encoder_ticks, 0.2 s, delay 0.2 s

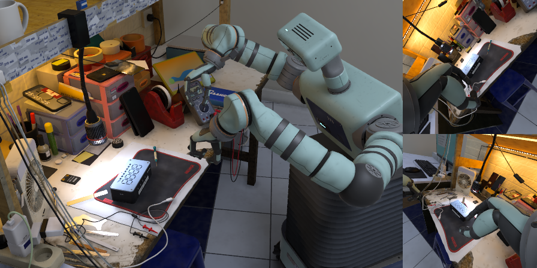R joints 132 67 -62 111 108 -100 132, 607 -57 220, 16 46 -87, 97 -26 4, 10, tips 13 22 104, 13 53 105, 5 36 62. L joints 118 67 -54 88 125 -92 29, 665 138 165, 3 1 -100, -65 76 -1, 9, tips 14 -23 90, 15 -53 91, 5 -37 62. Torso joints 22. Camera 959 904 780, -30 -78 -55, -93 36 -2
3553,2805,1345,3312,3275,908,3554,10,13,22,104,13,53,105,5,36,62,3394,2810,1430,3048,3468,999,2378,9,14,-23,90,15,-53,91,5,-37,62,22

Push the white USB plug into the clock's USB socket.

3454,2746,1356,3245,3081,1039,3584,11,13,23,104,13,56,105,5,36,63,3341,2639,1463,2820,3474,1000,2074,6,15,-26,90,15,-53,91,4,-37,62,22
